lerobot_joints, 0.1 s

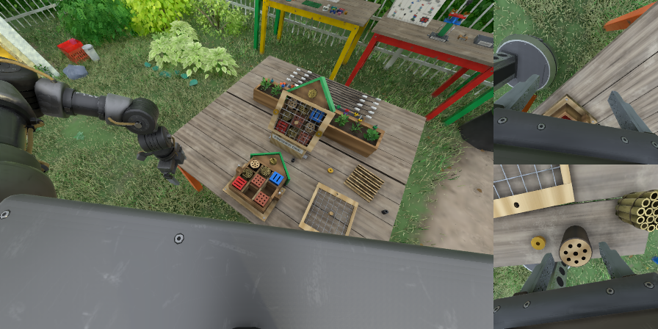R joints 33 68 -120 124 -9 -52 -50, 112 -380 86, 0 0 -100, -39 -92 0, 72. L joints 89 48 -123 121 -60 -17 72, 390 325 231, 0 0 -100, 100 7 0, 110. Torso joints 910. Base. Camera 115 8 847, 48 6 -88, 12 -99 0
{"right_j1.pos": 33.0, "right_j2.pos": 68.2, "right_j3.pos": -119.6, "right_j4.pos": 124.0, "right_j5.pos": -8.7, "right_j6.pos": -52.0, "right_j7.pos": -49.9, "right_grip.pos": 65, "left_j1.pos": 88.7, "left_j2.pos": 48.1, "left_j3.pos": -123.1, "left_j4.pos": 120.8, "left_j5.pos": -60.0, "left_j6.pos": -17.3, "left_j7.pos": 72.1, "left_grip.pos": 100, "t1.pos": 909.8, "forward.pos": 0.0, "left.pos": 0.0, "turn_left.pos": 0.0}

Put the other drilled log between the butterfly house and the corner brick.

{"right_j1.pos": 33.6, "right_j2.pos": 66.5, "right_j3.pos": -121.7, "right_j4.pos": 121.9, "right_j5.pos": -6.6, "right_j6.pos": -51.3, "right_j7.pos": -50.0, "right_grip.pos": 65, "left_j1.pos": 88.7, "left_j2.pos": 48.1, "left_j3.pos": -123.1, "left_j4.pos": 120.8, "left_j5.pos": -60.0, "left_j6.pos": -17.4, "left_j7.pos": 72.1, "left_grip.pos": 100, "t1.pos": 910.2, "forward.pos": -0.1, "left.pos": 0.0, "turn_left.pos": 0.0}
